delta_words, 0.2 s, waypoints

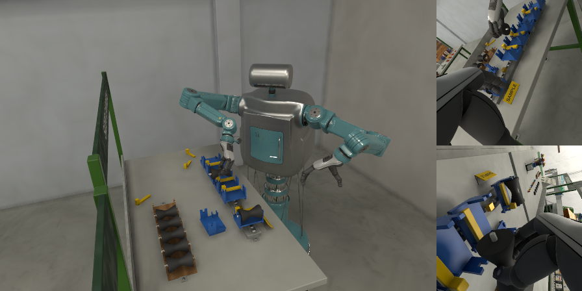R -23 703 1244, -49 86 -16, 30 0 -95, 22, tips 15 28 125, 21 64 126, 4 66 126. L 373 658 1031, 0 100 0, 96 0 -27, 96, tips 15 22 118, 21 -115 119, 5 -115 120. Base. Camera 849, -2 42 91, 100 5 0

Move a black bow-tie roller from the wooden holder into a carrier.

R right 30 down 7 away 9 ccw 1 close 14t501516496i500489497m500493498 L right 0 tipaway 0t500500500i500500500 B500500500
